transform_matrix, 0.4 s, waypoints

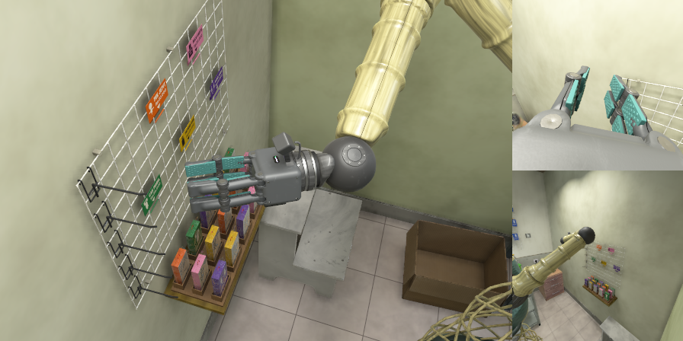R 861 70 722, 96 27 1, 27 -92 -28, 38. Base. Camera 740 496 1301, 5 -62 -78, -100 -8 0
matrix: 0.064 0.266 0.962 0.861 -0.270 -0.923 0.273 0.070 0.961 -0.277 0.013 0.722; gripper: 0.038
base: 0.000 0.000 0.000

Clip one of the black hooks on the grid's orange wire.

matrix: 0.197 -0.104 0.975 0.911 -0.124 -0.989 -0.081 0.066 0.973 -0.105 -0.208 0.701
